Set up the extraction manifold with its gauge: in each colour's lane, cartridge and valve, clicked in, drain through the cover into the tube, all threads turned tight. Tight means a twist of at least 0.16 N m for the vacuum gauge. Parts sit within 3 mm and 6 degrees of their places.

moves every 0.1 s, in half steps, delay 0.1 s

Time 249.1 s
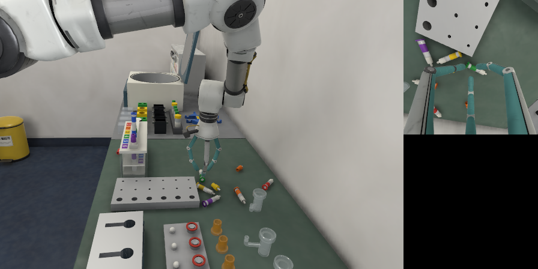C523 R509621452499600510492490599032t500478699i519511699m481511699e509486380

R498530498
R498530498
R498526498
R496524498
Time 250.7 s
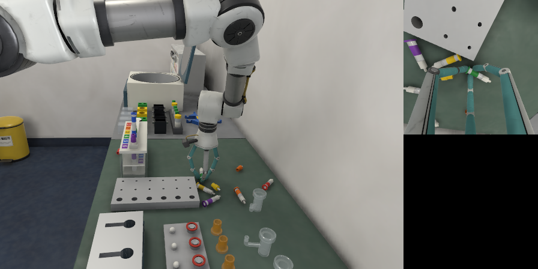C523 R510630452499600510492490599012t500488697i511505698m488506698e510493381

Rm516493494
Rt500507498
Rm516494494
Ri484493494
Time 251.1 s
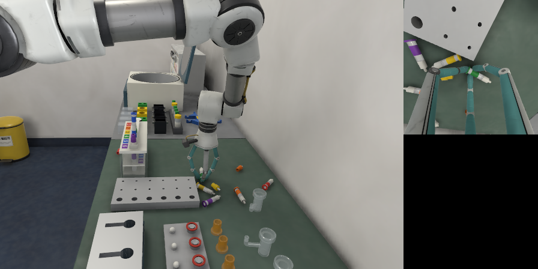C523 R509630452499600510492490599011t500489697i511505698m488505698e510493381

hold
hold
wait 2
R498496500i484494494m517494494
hold
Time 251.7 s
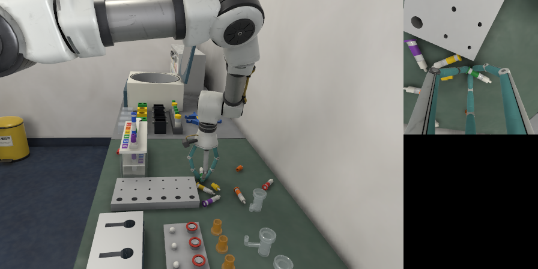C523 R509630452499600510492490599011t500489697i511505698m489505698e510493381

hold
hold
R496474498500498502500
R494452499500494502500t500506498i483494493m517495493
R490436503501478506500
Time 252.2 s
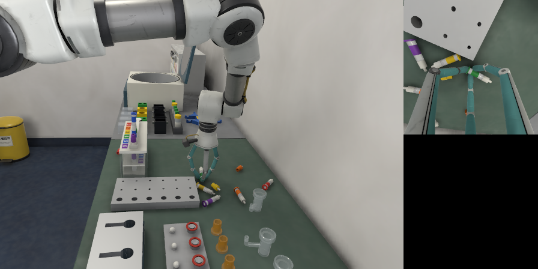C523 R509629452499600509492491599011t500489697i511505698m489506698e510493381

R482440504501460510500
R473448508503434516500
R465454511504416520500
R459458514508400525500i482495493
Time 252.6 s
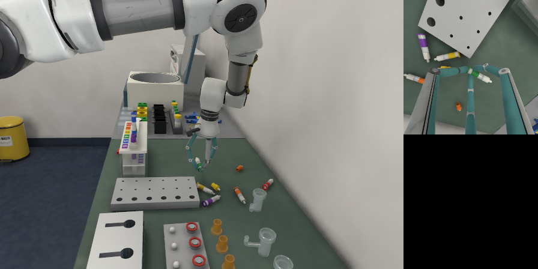C523 R507619453492599509472489595011t500489697i511505698m489506698e510488378

R454456518516390528500
R452458518521386530500
R452456518529386533500
R450456516535388533500
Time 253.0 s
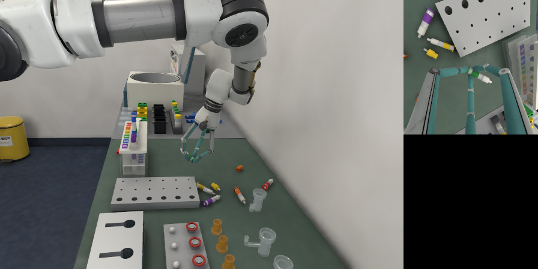C523 R499613455475597505429478567011t500490697i511506698m489506698e512494376

R450456516541390534500
R452458516547394536500t500505499m518495493
R452458518553398537500
R450460518559402539500
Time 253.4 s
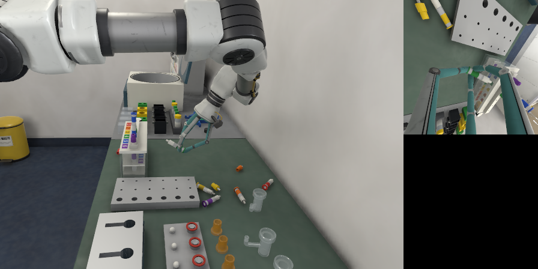C523 R488604459451587500413451495011t500490697i511506698m489506698e512502377

R450458518563404540500
R450458516568408542500
R450458518572414543500
R450460518578418545500
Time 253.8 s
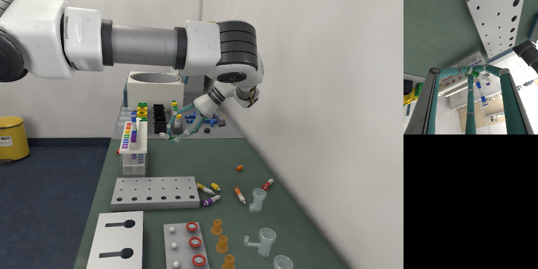C523 R480597461435576495441446440011t500489698i511506698m489506698e512512381

R448460515582424546500
R448462515586428548500t500504499i481495493m519495493
R448460515590434548500
R448462515594440549500
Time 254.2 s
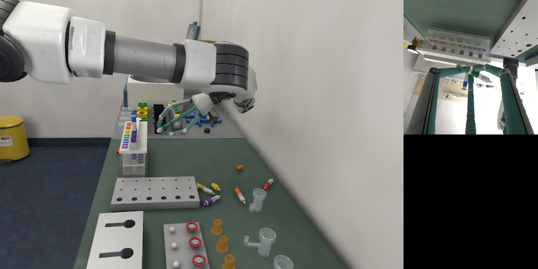C523 R469589465418556490499481402011t500489698i511506698m489506698e510522386

R448462515596446551500
R447462513598452551500
R446462515600458553500e468564539
R446462515602464553500e465564533
